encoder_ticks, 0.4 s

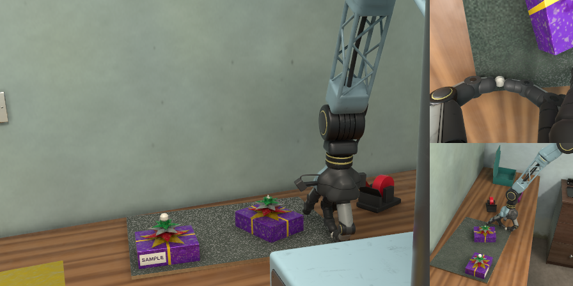R joints 12 50 3 102 -3 24 -3, 735 -113 18, 8 1 -100, 99 -9 7, 11, tips 0 -21 157, 30 121 160, 0 14 159, -30 119 162. Torso joints 523. Camera -253 371 509, 95 -20 -23, -21 -98 -5
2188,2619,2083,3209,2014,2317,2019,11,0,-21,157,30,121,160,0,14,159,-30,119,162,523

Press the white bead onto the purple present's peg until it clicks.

2180,2592,2083,3208,2017,2344,2025,0,0,-16,156,30,112,167,0,9,157,-30,117,163,523
